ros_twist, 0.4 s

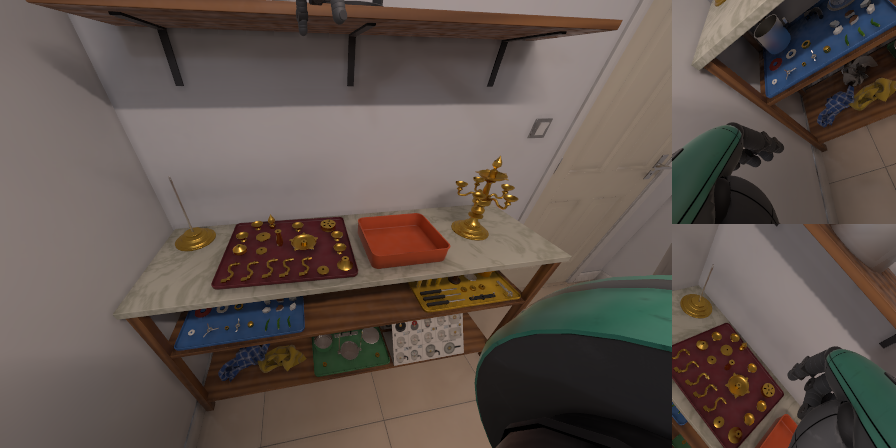R 450 -203 661, 0 0 -100, 100 0 0, 71, tips 15 -12 123, 15 104 124, 6 43 75, -10 40 68, -21 39 61. L 268 230 -13, -3 4 -100, -100 5 3, 96, tips 15 12 123, 21 -105 124, 4 -105 125, -13 -106 122, -28 -104 102. Base. Head -28 33. Camera 88 -41 604, 73 -39 -56, -46 -89 1

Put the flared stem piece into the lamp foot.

right_twist: {linear: {x: -0.027, y: -0.079, z: -0.161}, angular: {x: 0.02, y: -0.02, z: -0.18}}
right_gripper: {position: 0.044}
right_thumb: {thumb_x: 0.001, thumb_y: 0.040, thumb_z: 0.002}
right_index: {index_x: 0.000, index_y: -0.042, index_z: 0.002}
right_middle: {middle_x: 0.000, middle_y: 0.000, middle_z: 0.000}
right_ring: {ring_x: 0.000, ring_y: 0.000, ring_z: 0.000}
right_little: {little_x: 0.000, little_y: 0.000, little_z: 0.000}
left_twist: {linear: {x: 0.000, y: 0.000, z: 0.000}, angular: {x: 0.00, y: 0.00, z: 0.00}}
left_gripper: {position: 0.064}
left_thumb: {thumb_x: 0.001, thumb_y: -0.045, thumb_z: 0.002}
left_index: {index_x: 0.000, index_y: 0.044, index_z: 0.002}
left_middle: {middle_x: 0.000, middle_y: 0.044, middle_z: 0.000}
left_ring: {ring_x: 0.000, ring_y: 0.044, ring_z: 0.000}
left_little: {little_x: 0.001, little_y: 0.024, little_z: 0.011}
cmd_vel: {linear: {x: 0.000, y: 0.000}, angular: {z: 0.000}}
head: {pan: 0.00, tilt: 0.00}
